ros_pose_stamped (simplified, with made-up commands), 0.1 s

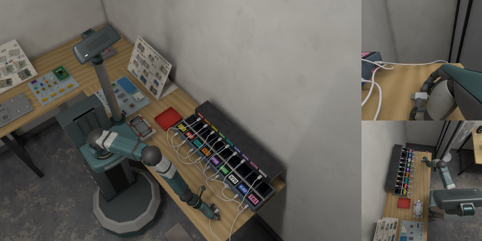R 672 324 -2, 20 64 -74, 96 -29 0, 9, tips 18 30 107, 18 62 108, 7 45 63. Base. Camera 992 -143 1703, -46 34 -82, 63 78 -3
pose: {position: {x: 0.6722, y: 0.3236, z: -0.0021}, orientation: {x: -0.749, y: -0.556, z: -0.289, w: 0.214}}
gripper: {position: 0.0087}
thumb: {thumb_x: 0.0180, thumb_y: 0.0296, thumb_z: 0.1068}
index: {index_x: 0.0180, index_y: 0.0620, index_z: 0.1078}
middle: {middle_x: 0.0068, middle_y: 0.0446, middle_z: 0.0630}
base: {forward: 0.0000, left: 0.0000, turn_left: 0.000}

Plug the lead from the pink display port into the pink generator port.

pose: {position: {x: 0.6723, y: 0.3238, z: -0.0029}, orientation: {x: -0.749, y: -0.556, z: -0.290, w: 0.214}}
gripper: {position: 0.0102}
thumb: {thumb_x: 0.0178, thumb_y: 0.0288, thumb_z: 0.1072}
index: {index_x: 0.0178, index_y: 0.0624, index_z: 0.1078}
middle: {middle_x: 0.0068, middle_y: 0.0446, middle_z: 0.0628}
base: {forward: 0.0002, left: 0.0000, turn_left: -0.001}
